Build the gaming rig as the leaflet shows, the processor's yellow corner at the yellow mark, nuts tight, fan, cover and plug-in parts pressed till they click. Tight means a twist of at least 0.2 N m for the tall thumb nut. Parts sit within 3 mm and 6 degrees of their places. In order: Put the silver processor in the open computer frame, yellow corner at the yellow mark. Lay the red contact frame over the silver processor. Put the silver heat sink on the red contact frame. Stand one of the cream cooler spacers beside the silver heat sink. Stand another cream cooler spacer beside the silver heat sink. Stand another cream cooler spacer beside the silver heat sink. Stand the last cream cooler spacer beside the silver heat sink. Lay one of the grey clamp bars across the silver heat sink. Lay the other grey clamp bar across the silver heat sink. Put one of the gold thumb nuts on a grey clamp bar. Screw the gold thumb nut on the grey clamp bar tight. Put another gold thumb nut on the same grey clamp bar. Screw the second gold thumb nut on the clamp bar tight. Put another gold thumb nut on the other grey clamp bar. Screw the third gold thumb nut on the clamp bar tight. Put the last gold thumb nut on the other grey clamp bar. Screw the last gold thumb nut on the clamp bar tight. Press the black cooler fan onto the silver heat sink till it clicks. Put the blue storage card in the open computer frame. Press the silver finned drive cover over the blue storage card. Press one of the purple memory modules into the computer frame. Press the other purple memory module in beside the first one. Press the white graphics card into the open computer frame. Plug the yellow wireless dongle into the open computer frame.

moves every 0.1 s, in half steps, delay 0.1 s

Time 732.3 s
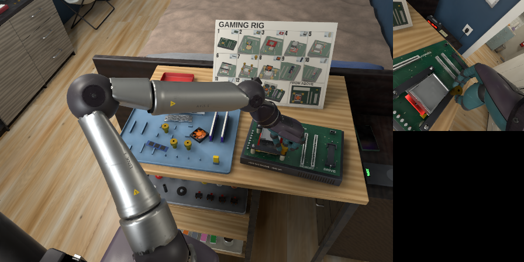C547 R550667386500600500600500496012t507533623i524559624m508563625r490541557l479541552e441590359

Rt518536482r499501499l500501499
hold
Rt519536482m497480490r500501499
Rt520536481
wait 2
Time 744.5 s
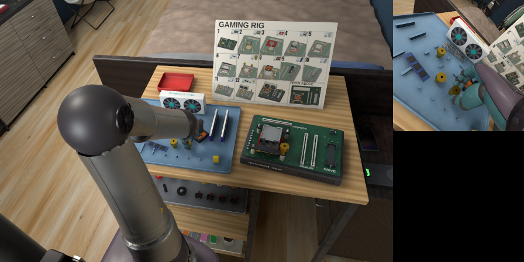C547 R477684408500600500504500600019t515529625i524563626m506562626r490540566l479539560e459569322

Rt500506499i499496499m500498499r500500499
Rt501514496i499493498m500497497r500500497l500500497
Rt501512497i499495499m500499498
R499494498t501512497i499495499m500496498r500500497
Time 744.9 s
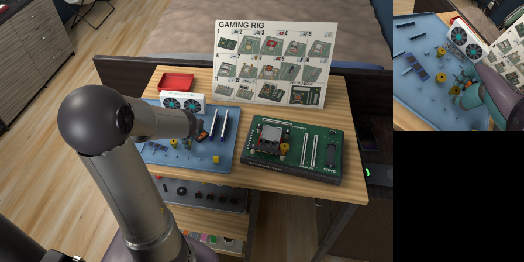C547 R477684408500600500504500600017t515530624i524562625m506561625r490540564l479539558e459569322

R499490498i499493498r500500497l501501498
R500482500t502512497i499492498m499494498l501501498
R502482499r500500497l501501498
R503484498t502513496i499492497l500500498
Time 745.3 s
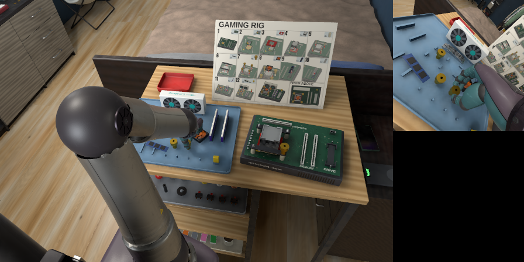C547 R477683408500600500504500600016t515530624i524563626m506560625r490540561l479540555e458569321

Ri499491497r500501497l500500498
Rt501514496l500500498
Rr500501498l500501498
Rr500501498
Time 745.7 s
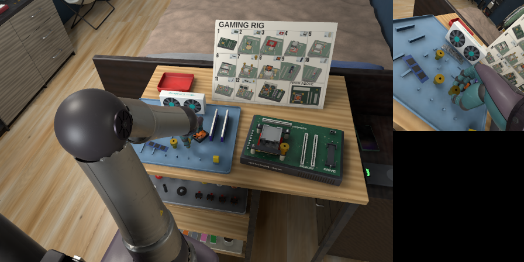C547 R477681408500600500504500600016t515531624i525562625m506560625r490541558l479541553e459569319

Rt502514496i498491497m500494498l500501499
R502490499t502515495r499501499l500501499
R505472497500498500500m500494497r499501499
R521450492500494500500t503516495i498490497
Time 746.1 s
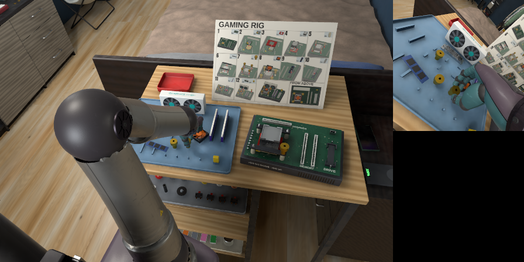C547 R477681408500600500504500600015t515531624i524562625m506560625r490542556l478542551e459569319

R546434484500486500500
R576428475501478502500
R599434470501470502500
R613444466501466502500
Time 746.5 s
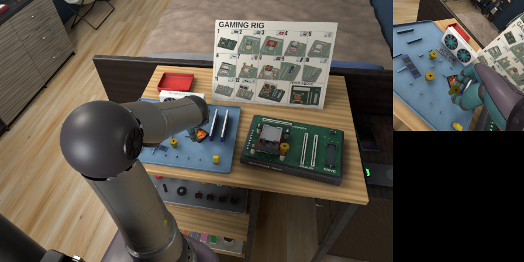C547 R485670405499600500496500600015t515531624i524562626m506559625r490543556l478542551e464568311

R620454467501462502500
R624464465499462503500
R626472465499460503500e484520624
R625482463499462503500e504528638
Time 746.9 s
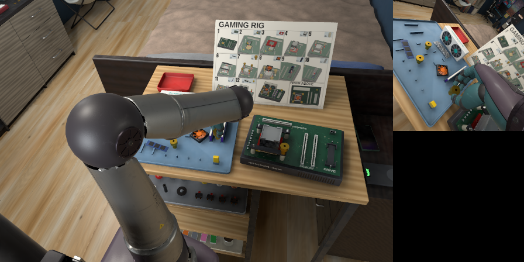C547 R505663400498600500475500597015t515531624i524562626m506559625r490543556l478542551e464568315

R621490464501462502500e530536638
R607500468501466502500
R585508474499472503500
R554512481499482503500
